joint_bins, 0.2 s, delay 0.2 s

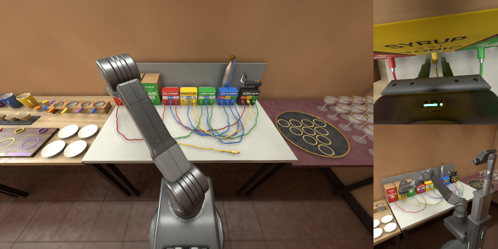R joints -41 54 59 -21 50 54, 676 375 57, 42 -1 -91, -2 -100 0, 27. Torso joints 397. Base. Head 0 46. Camera -87 2 600, 70 0 -72, 0 -100 0

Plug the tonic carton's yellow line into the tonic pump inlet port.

128 111 155 119 128 157 63 128 128 128 128 128 128
